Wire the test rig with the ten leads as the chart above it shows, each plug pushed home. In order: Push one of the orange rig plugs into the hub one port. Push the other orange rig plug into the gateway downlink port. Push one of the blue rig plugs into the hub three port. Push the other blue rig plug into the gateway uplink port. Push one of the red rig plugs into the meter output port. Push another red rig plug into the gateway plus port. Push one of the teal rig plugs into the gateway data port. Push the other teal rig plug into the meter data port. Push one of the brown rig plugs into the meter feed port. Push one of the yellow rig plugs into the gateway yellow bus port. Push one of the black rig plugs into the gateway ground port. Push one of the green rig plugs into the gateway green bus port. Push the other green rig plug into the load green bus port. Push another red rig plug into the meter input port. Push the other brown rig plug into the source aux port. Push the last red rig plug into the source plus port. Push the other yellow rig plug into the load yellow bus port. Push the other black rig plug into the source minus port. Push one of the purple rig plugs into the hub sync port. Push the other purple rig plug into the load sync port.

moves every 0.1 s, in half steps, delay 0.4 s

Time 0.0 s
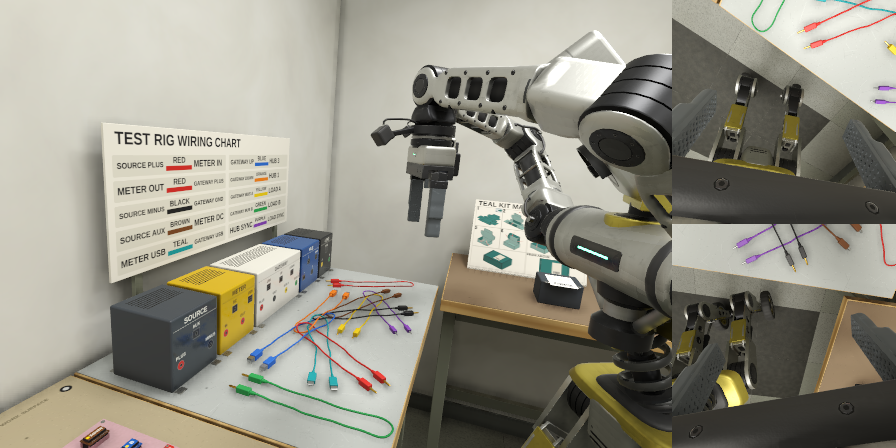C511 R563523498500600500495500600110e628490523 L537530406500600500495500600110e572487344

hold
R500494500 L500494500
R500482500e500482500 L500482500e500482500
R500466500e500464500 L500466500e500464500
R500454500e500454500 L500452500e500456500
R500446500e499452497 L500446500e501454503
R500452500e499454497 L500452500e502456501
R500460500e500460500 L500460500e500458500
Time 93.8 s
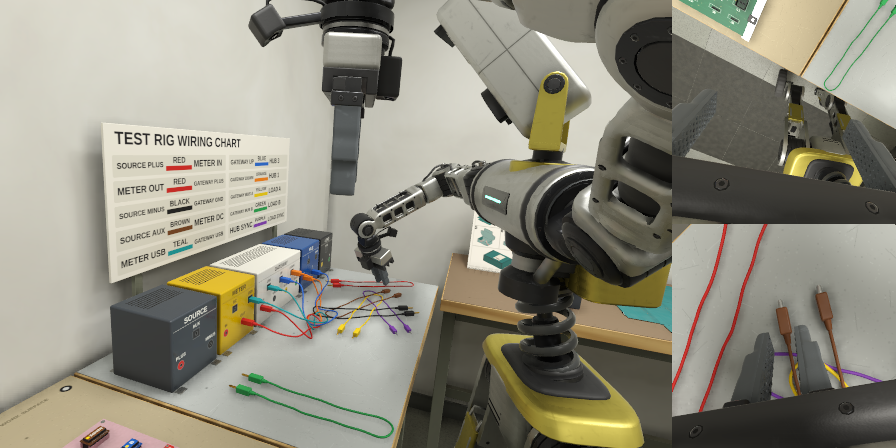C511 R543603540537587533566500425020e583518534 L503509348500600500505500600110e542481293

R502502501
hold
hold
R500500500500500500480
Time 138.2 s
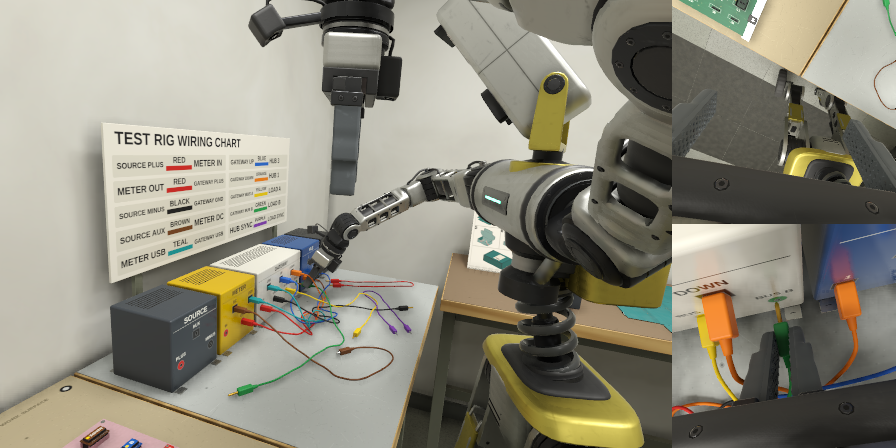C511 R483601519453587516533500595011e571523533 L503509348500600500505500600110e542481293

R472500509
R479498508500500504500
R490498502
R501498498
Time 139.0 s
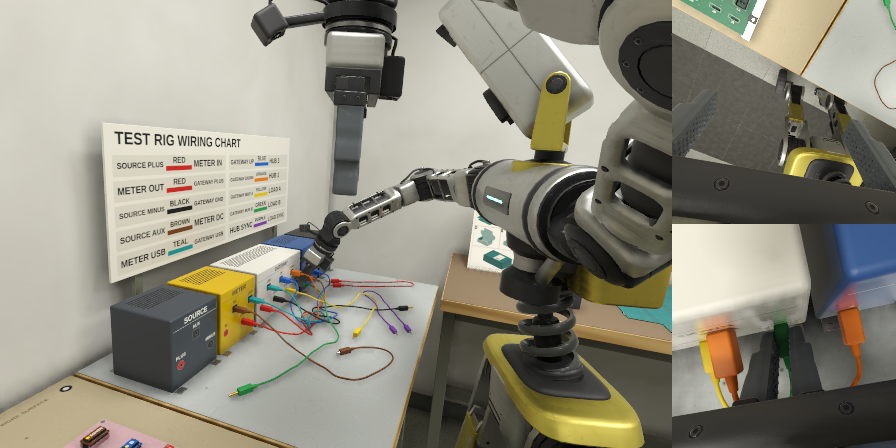C511 R479601521455588516533500594011e567523532 L504509348500600500505500600110e542481293

R501498498499500502510
R501498498499500502505
R503496499
R507478499
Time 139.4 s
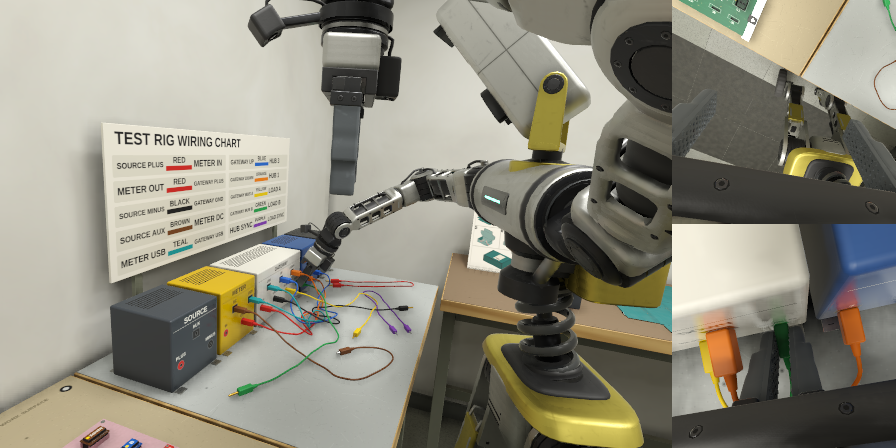C511 R479601521454587516533500594011e567523532 L503509348500600500505500600110e542481293

R511456496
R517434492
R517424482501498498500
R510438450501492498500
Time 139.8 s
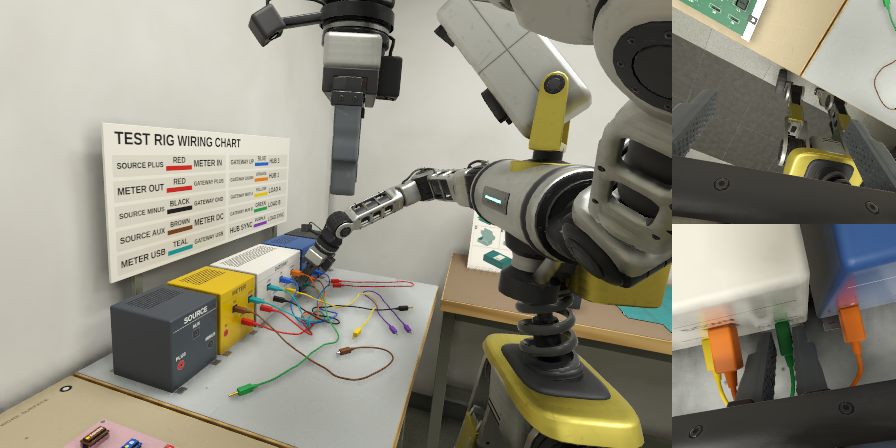C511 R479599521453587516533501594016e568522533 L503509348500600500505500600110e542481293

R500460414500486500500
R491482392500476500500
R485498385500470500500
R484506382500468500500e439508485
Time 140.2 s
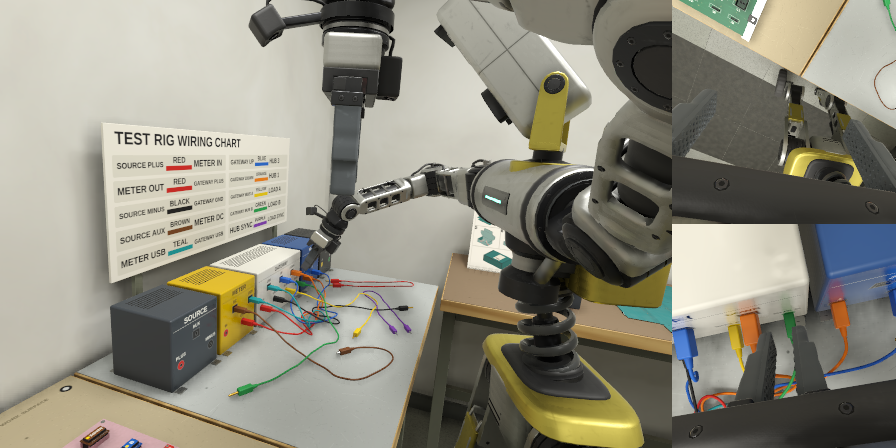C511 R483585518453587516532500595016e573519534 L504509348500600500505500600110e542481293

R484504382500468500500e434506480
R484502382499466502500e434510476
R486504383499466502500e432512470
R485504385500468500500e427510463
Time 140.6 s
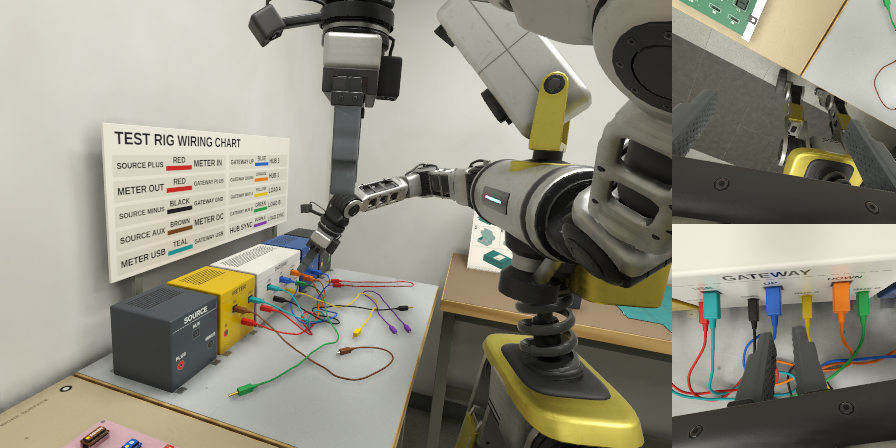C511 R481582494451587507514500599016e567520532 L503509348500600500505500600110e542481293

R486502383500468500500e426508459
R486502383498466499500
R486502383498466499500
R486504383499468502500
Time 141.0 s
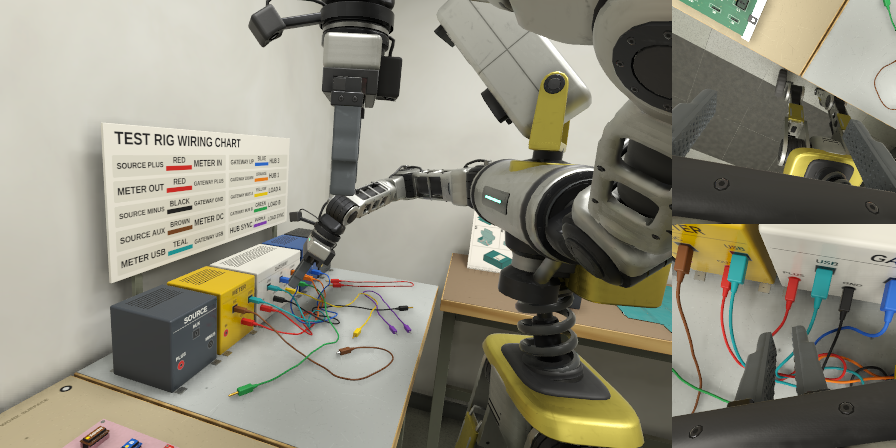C511 R477583465450587493486500599016e548523525 L503509348500600500505500600110e542481293

R488504384499468502500
R490506389500468500500e442508435
R493512397500470500500e447502433
R499524418499476502500
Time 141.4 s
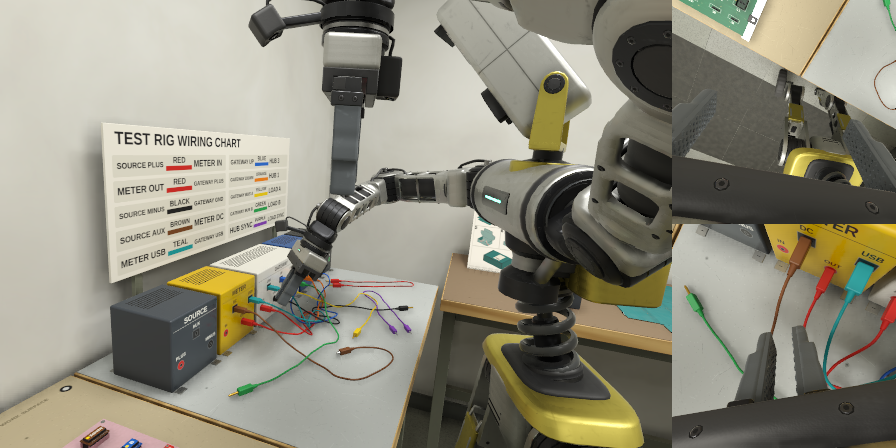C511 R474584440454587481462500592016e532525513 L503509348500600500505500600110e542481293

R505534443499480502500
R508536468500484500500
R507528486498490499500
R504516497
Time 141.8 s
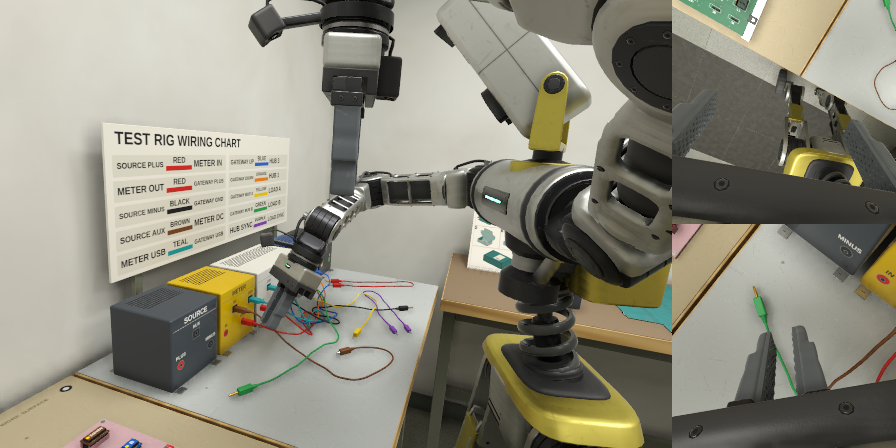C511 R472587418459586471443500582016e521527500 L503509348500600500505500600110e542481293

R502506501500498500500
hold
hold
R492520494500500500503
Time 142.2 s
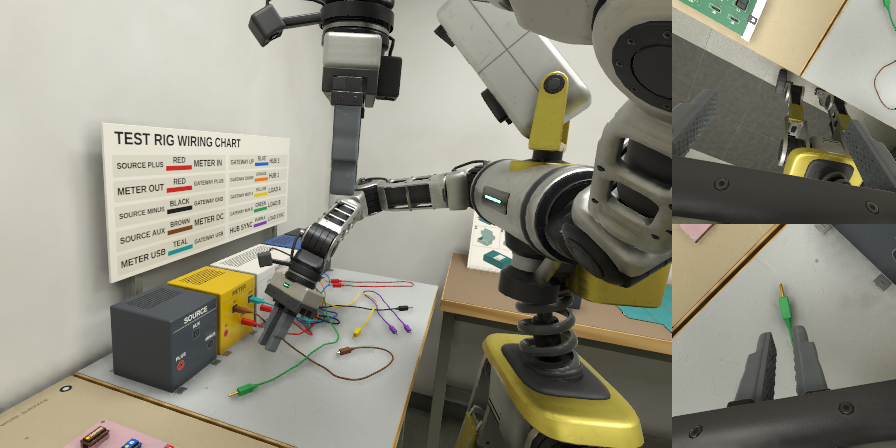C511 R474593413461586467436500577016e520530497 L503509348500600500505500600110e542481293

R482540487
R475552482
R474554481502502501500
R477550483
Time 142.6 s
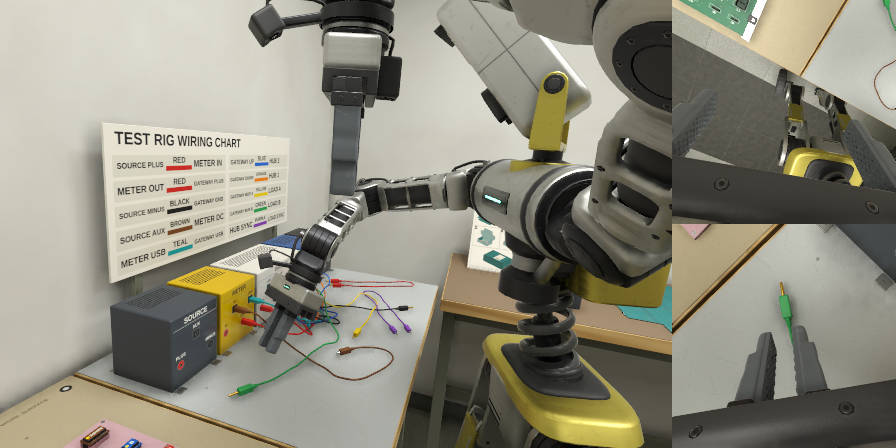C511 R474593413461586467436500577018e520531497 L503509348500600500505500600110e542481293

R483540485500500500500
R488528492
R492518494
hold
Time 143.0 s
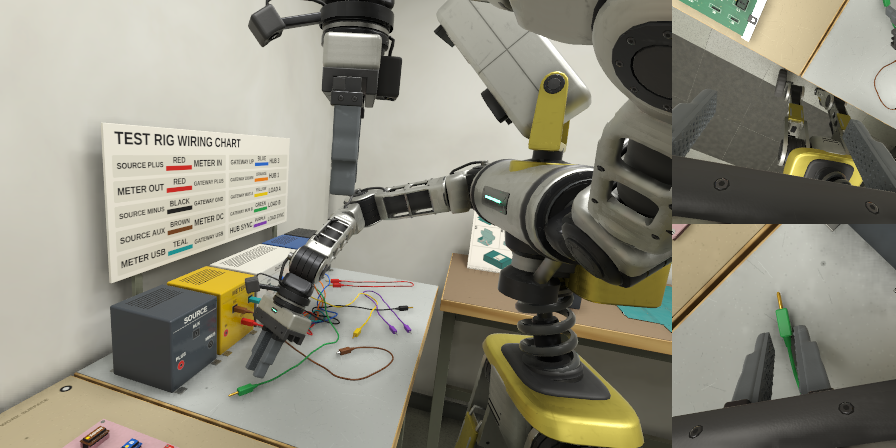C511 R468605409461587468436500577019e519537491 L503509348500600500505500600110e542481293

hold
R500500500
hold
R500500500500500500481
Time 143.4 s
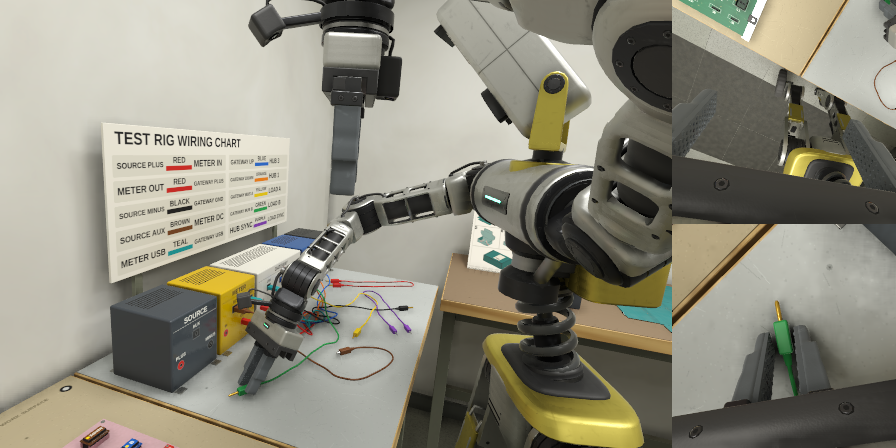C511 R466610407461587468436500577019e518540486 L503509348500600500505500600110e542481293

R500500500
hold
hold
R500496500
R500476500e494480504
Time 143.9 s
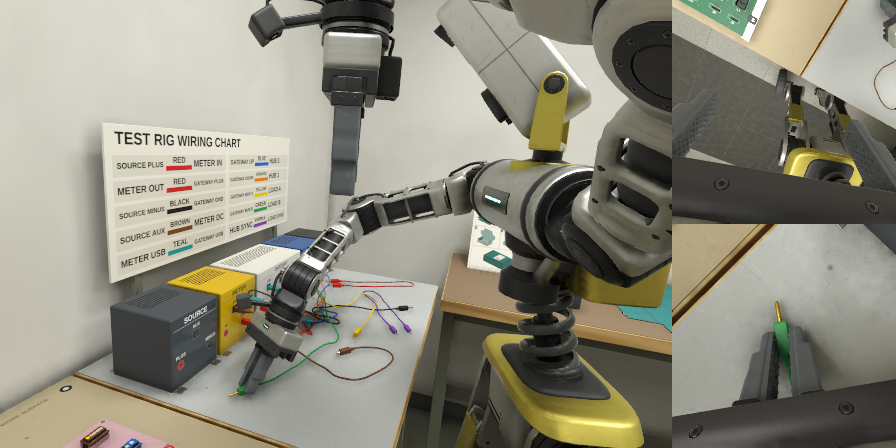C511 R466610407461587468436500577011e518541486 L503509348500600500505500600110e542481293

R500452500
R500428500
R500414504
R509416524500502500500
R520432547500504500500
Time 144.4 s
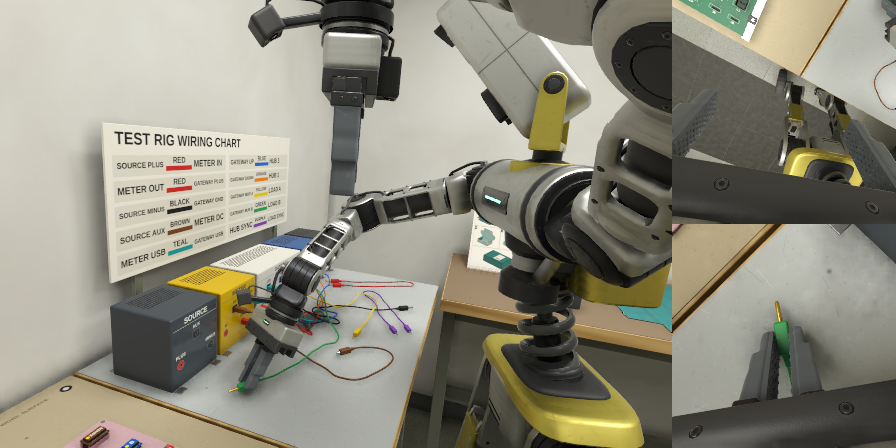C511 R466607407461586468436500577011e518539487 L503509348500600500505500600110e542481293

R528462573500510500500e532470568
R532490592500514500500
R536502598501518498500
R538502599499520497500
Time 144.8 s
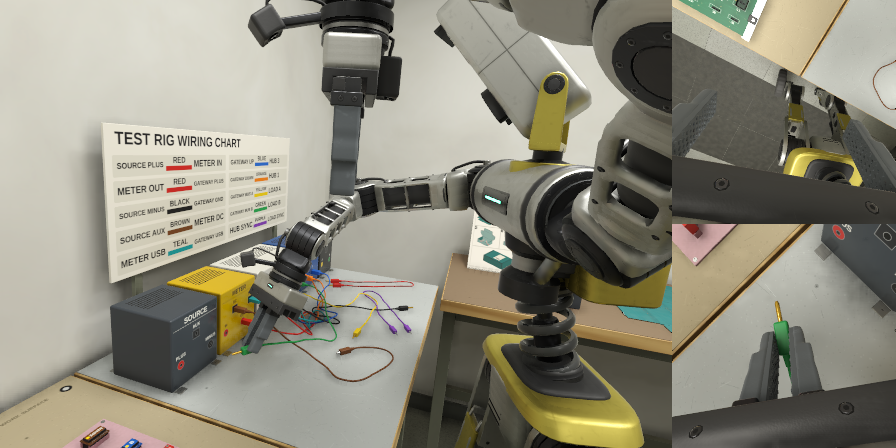C511 R467589411461586469437500578011e517530491 L503509348500600500505500600110e542481293

R538500599500518500500
R538502599500518500500
R536504598501520498500e575488557
R536502598501520498500e579482552
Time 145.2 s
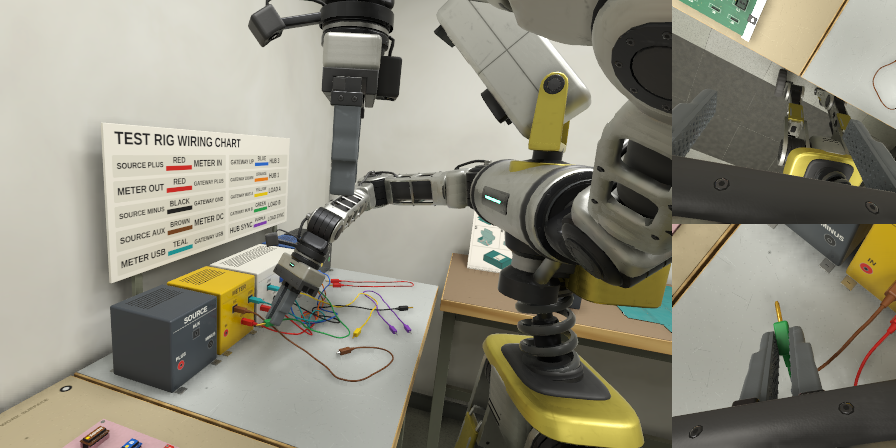C511 R475587430458587473446500584011e527527507 L503509348500600500505500600110e542481293

R536500598500518500500e589482550
R538502599500518500500e592482543
R538504599500518500500
R536502598500518500500
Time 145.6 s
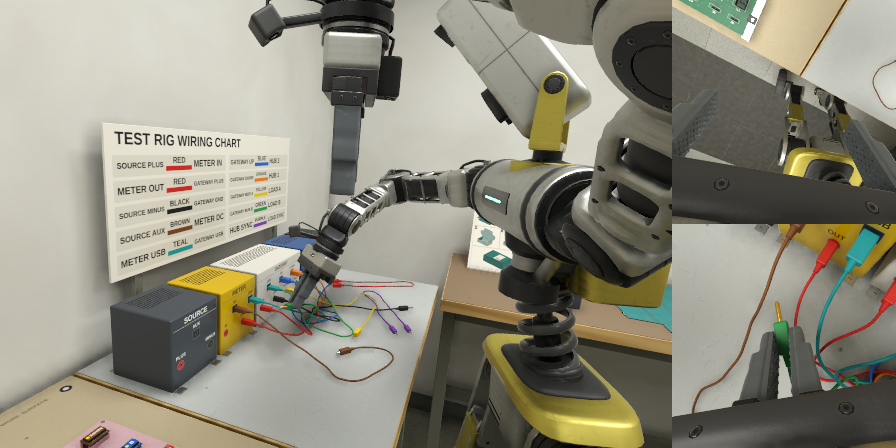C511 R483587452455587479459500591011e543525522 L503509348500600500505500600110e542481293

R538502599501520498500
R538500599500520500500
R538500599500518500500
R538500599502518501500
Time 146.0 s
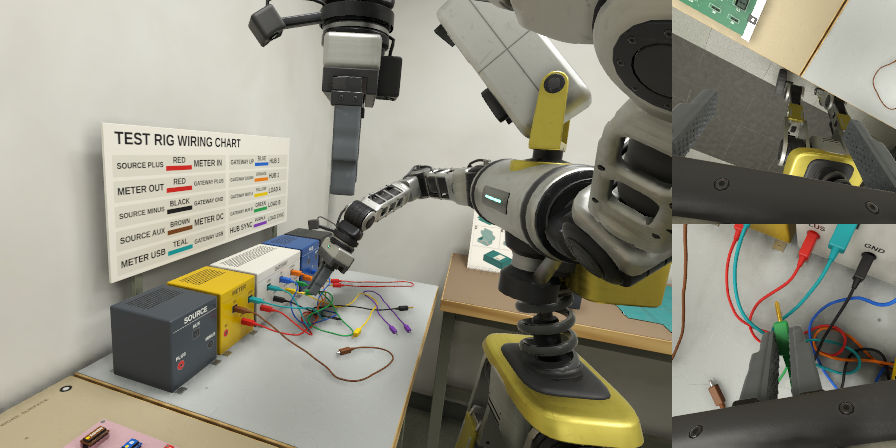C511 R492587477452586486474500596011e568520533 L503509348500600500505500600110e542481293

R538500599500520500500
R538502599501520498500
R538502599501518498500e564488490
R538502599500518500500e559492488
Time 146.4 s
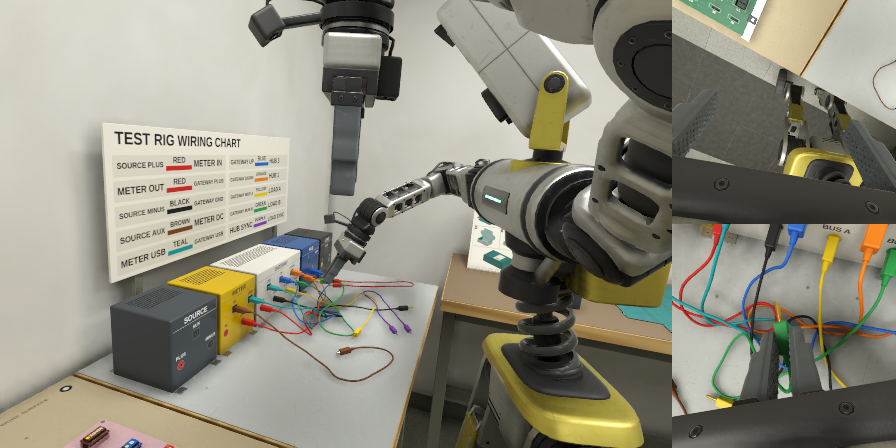C511 R499587496450586493486500599011e583517534 L503509348500600500505500600110e542481293

R537500601500520500500e552492487
R538502599500520500500
R538502599502518501500
R539500600502518501500
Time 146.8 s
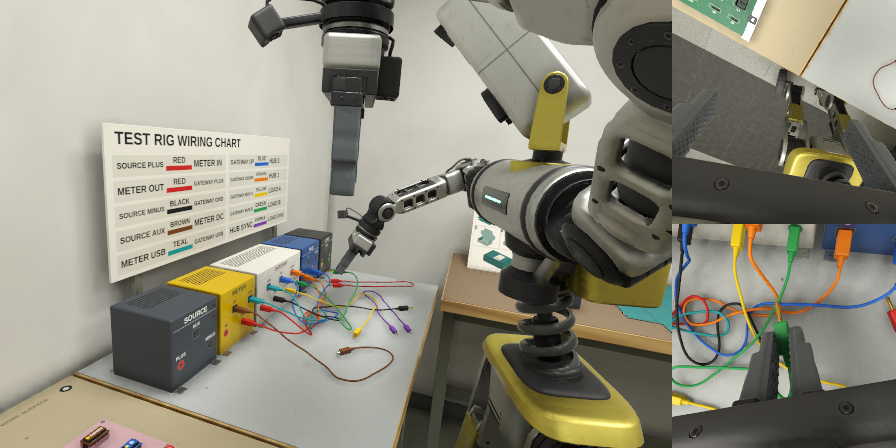C511 R507587518450587500500500600011e599514533 L503509348500600500505500600110e542481293

R539500600500520500500
R538500599501520498500e519502493
R538502599501518498500
R535504600500518500500
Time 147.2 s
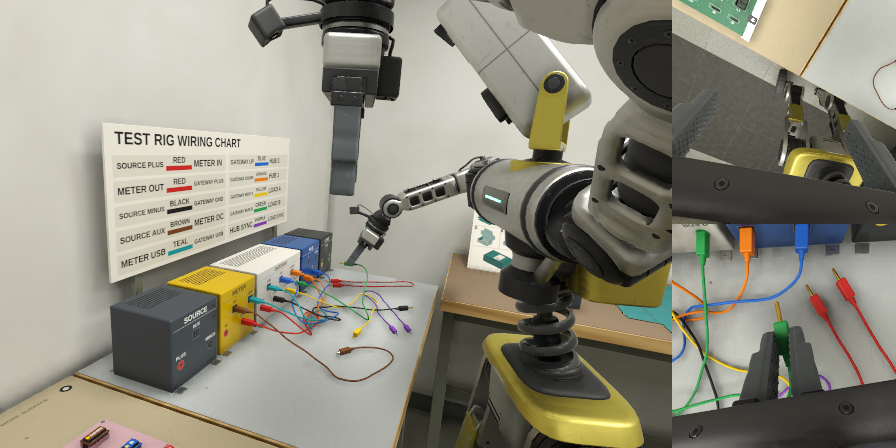C511 R516588539450586507514500599011e608512530 L503509348500600500505500600110e542481293

R520510600500512500500
R498518594502506501500
R466532577
R439542555
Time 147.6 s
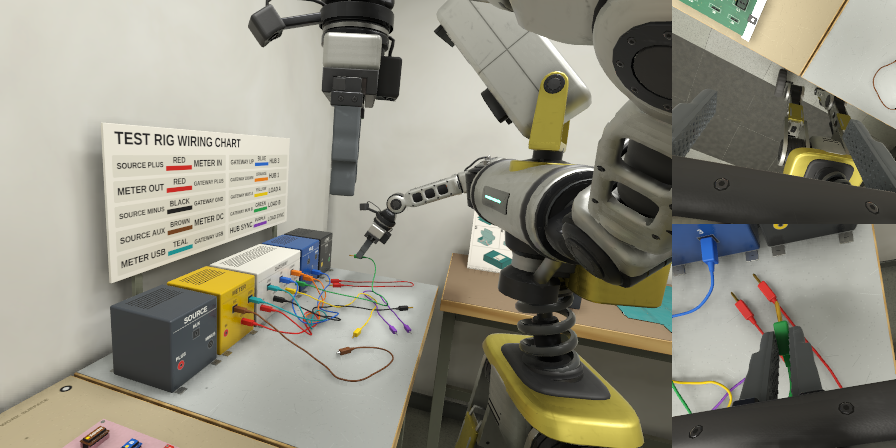C511 R525588564452587515530500595011e611512529 L503509348500600500505500600110e542481293

R430542536
R438534524
R455526516
R471518511
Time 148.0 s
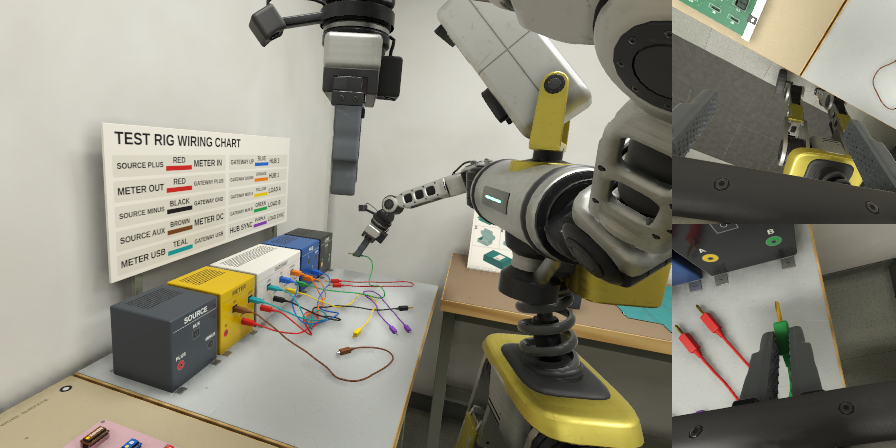C511 R521593580452586516533500595011e603515532 L504509348500600500505500600110e542481293

R485508504
hold
R500500500
hold
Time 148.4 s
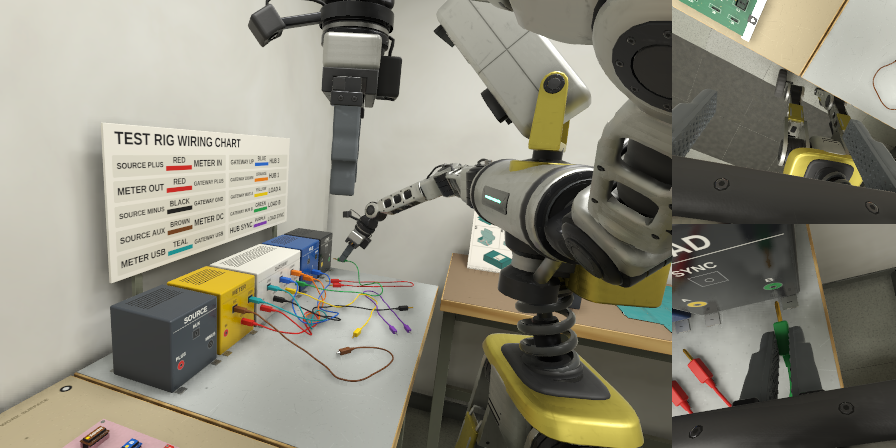C511 R509600585453586517533500595011e585518534 L503509348500600500505500600110e542481293

R500500500498500499500
R497500501497500496500
R493500501498500495500
R487500500
R482500505
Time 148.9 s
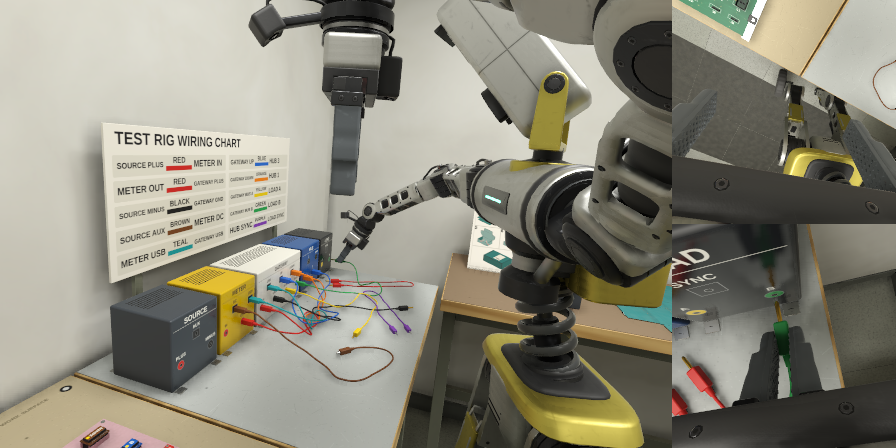C511 R508601585452586517533500595011e582519534 L503509348500600500505500600110e542481293

R479500508
R472500509
R466500511
R466500511
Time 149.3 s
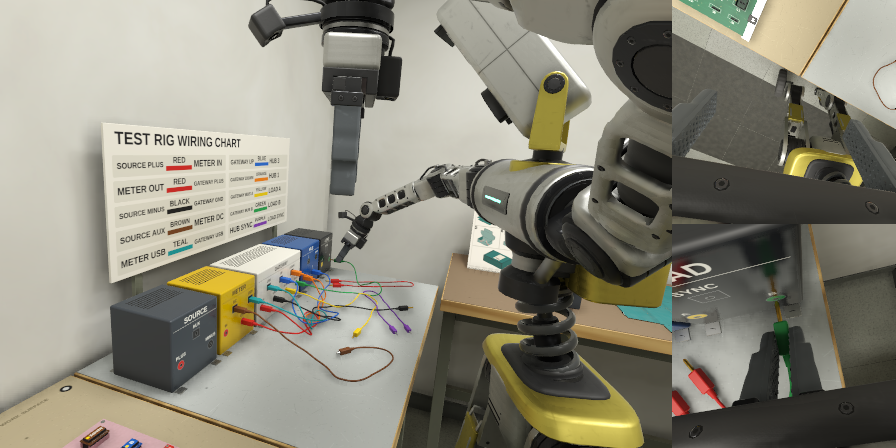C511 R506601585455588516533500595011e579519534 L503509348500600500505500600110e542481293

R469502510
R480500506
R490500502
R501500498
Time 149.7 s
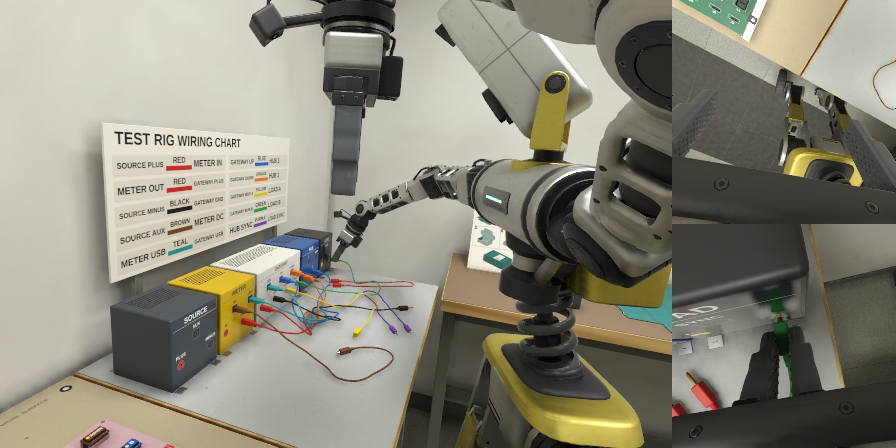C511 R503600587456588515532500595011e573521533 L504509348500600500506500600110e542481293

R504500497
hold
hold
R501498498499498502510
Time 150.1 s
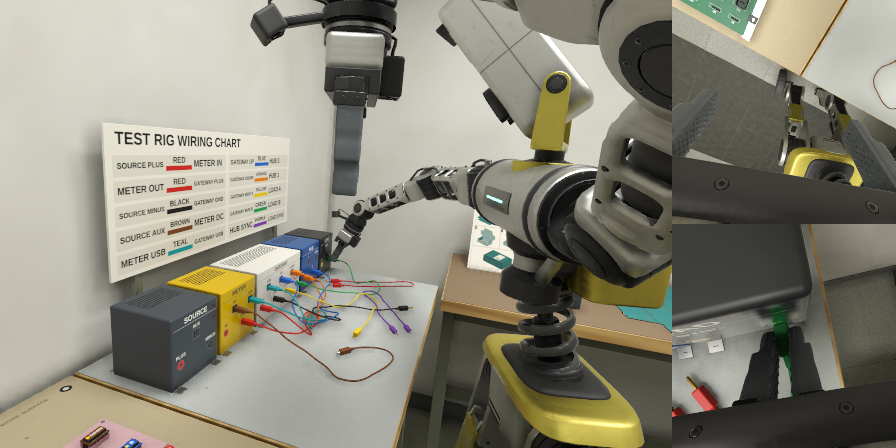C511 R502601587456588515533500595011e573521533 L504509348500600500505500600110e542481293

R501498498499498502505
R501498498500500500500
hold
R503498499
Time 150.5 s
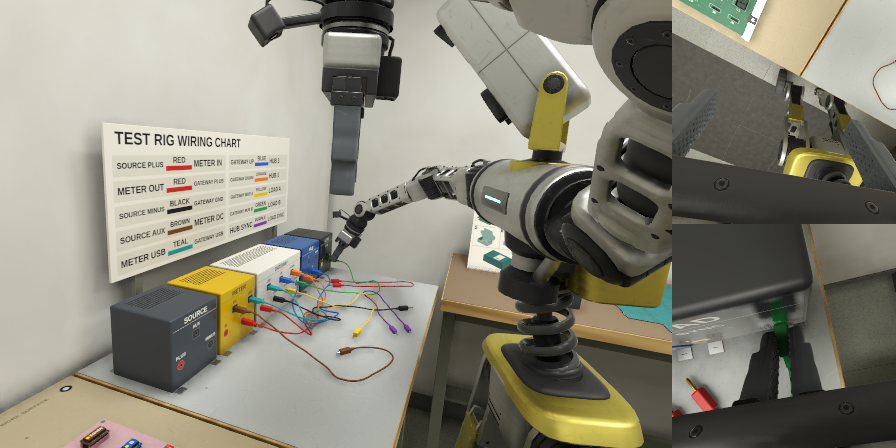C511 R502601587455588516533500594011e573521534 L503509348500600500505500600110e542481293

R507482499
R510460498
R514440493
R518430486500498500500
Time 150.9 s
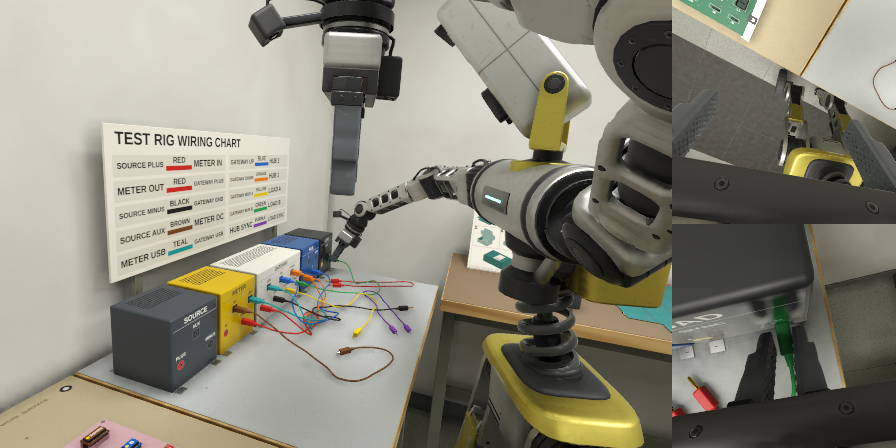C511 R502600587455588516533500594016e574520534 L503509348500600500505500600110e542481293

R524438463500490500500
R527456433500480500500e576502494
R524480410499470502500e574510488
R522500400499462502500
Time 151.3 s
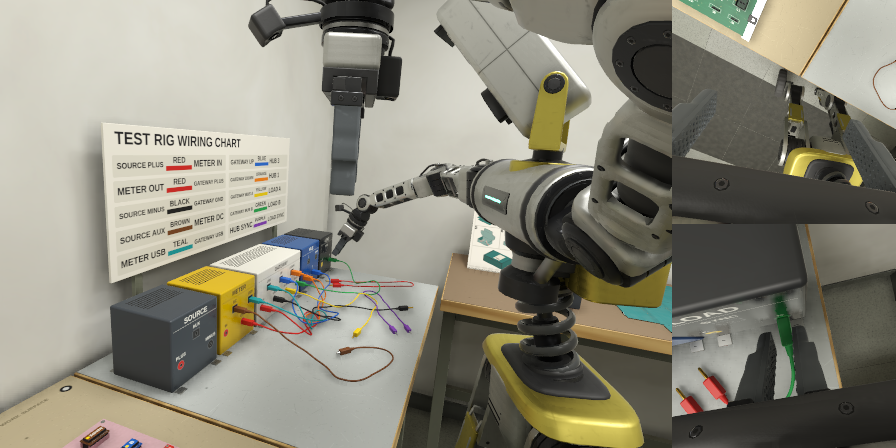C511 R504593586455588516533500594016e580518534 L503509348500600500505500600110e542481293

R522516400499458502500
R523526407499460502500
R522532429497466501500
R518536451497472501500
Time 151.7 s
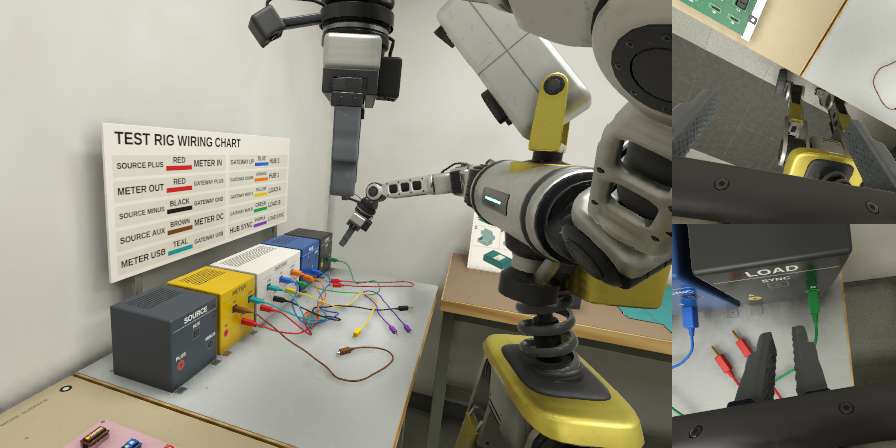C511 R510583570452587508516500599016e600518532 L503509348500600500505500600110e542481293

R513534473499480502500
R510526487499486502500
R506514496
hold
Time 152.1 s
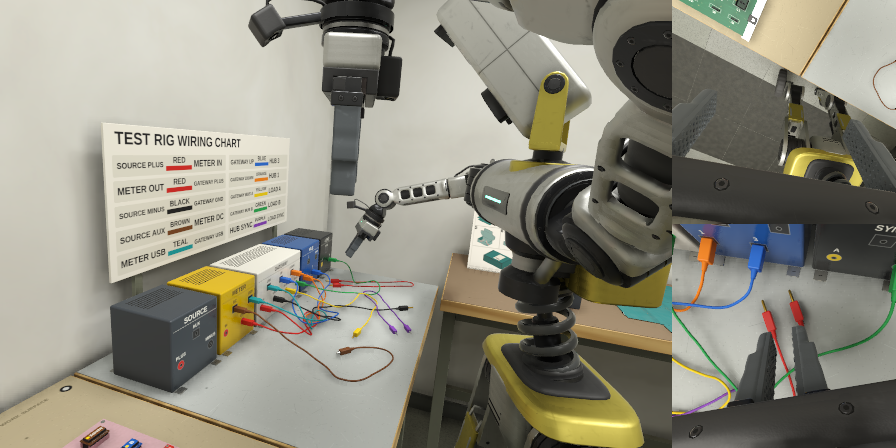C511 R514587554451587496491500600016e606519531 L503509348500600500505500600110e542481293

hold
hold
R487520499501500498503
R475542497
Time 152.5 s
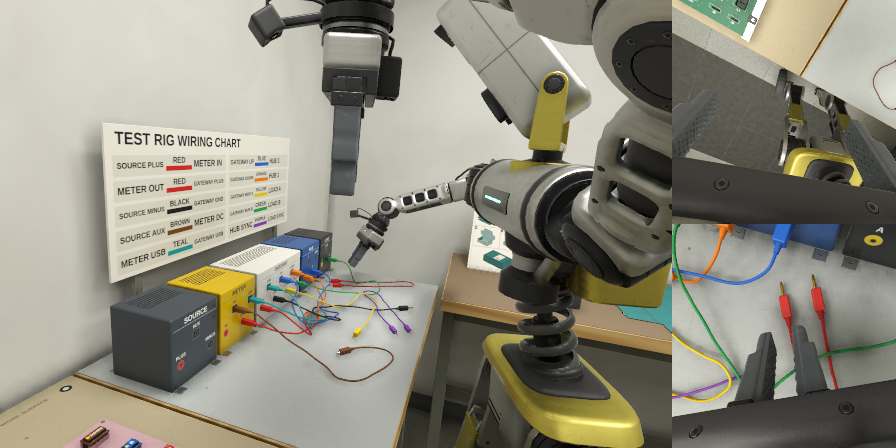C511 R517593550450586490480501598016e606519531 L503509348500600500505500600110e542481293

R469554496
R469556496501502498500
R473550496
R478540496502500501500
R484528497
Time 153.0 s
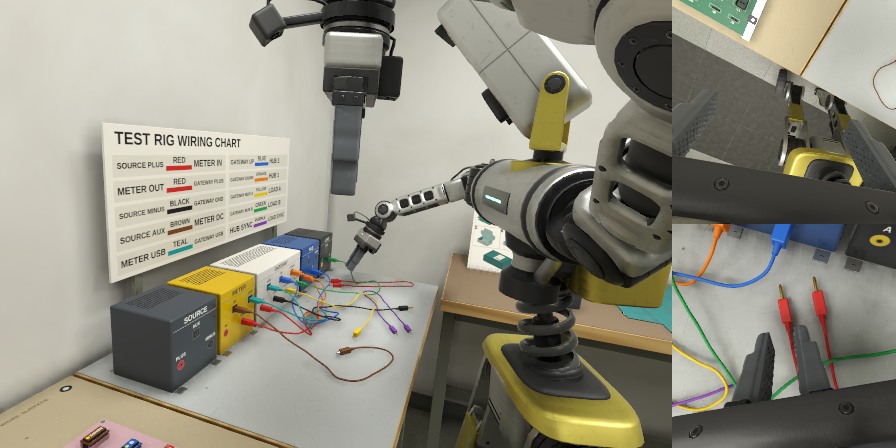C511 R514597550451587490480500598019e602519532 L504509348500600500505500600110e542481293

R490518498
R496510500
hold
hold
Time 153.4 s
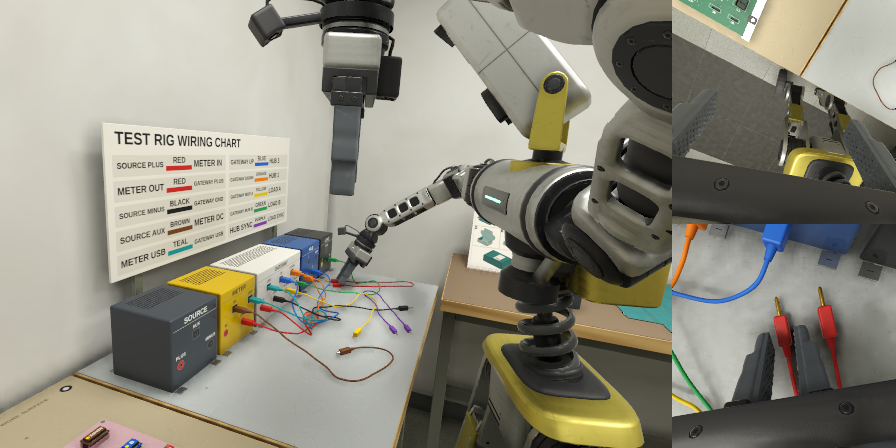C511 R507609549451587491481500598019e589519534 L503509348500600500505500600110e542481293

R500500500500500500481
hold
hold
hold
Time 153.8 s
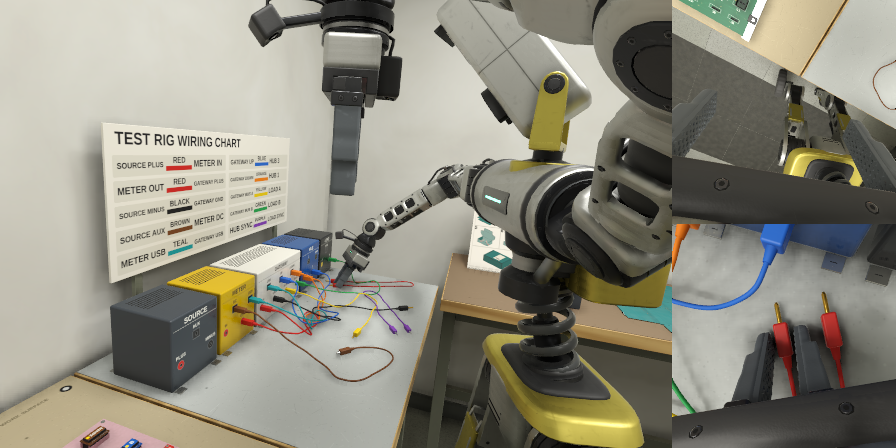C511 R506611549451587491481500598019e587519534 L503509348500600500505500600110e542481293

R500496500
R500476500
R500452500
R500426500
R503412495
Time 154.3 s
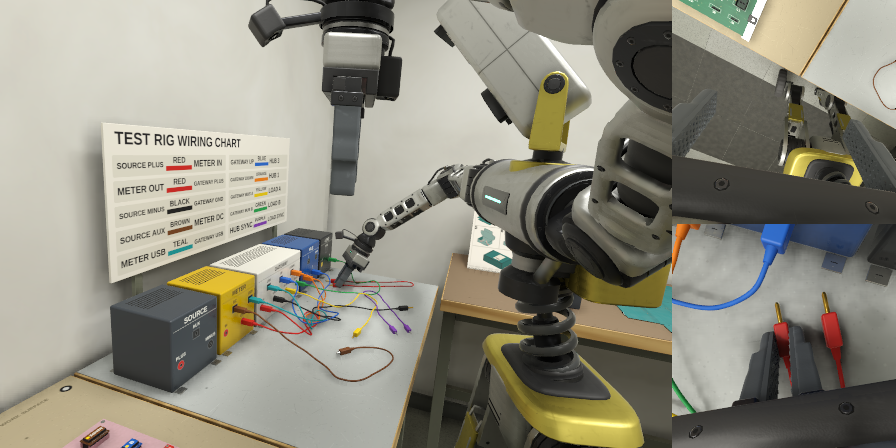C511 R506611549451587491481500598011e587519534 L503509348500600500505500600110e542481293

R516416479498502499500e554490492
R534434461498506499500e564488486
R551464442500508500500e574490479
R559490426500512500500e574490475
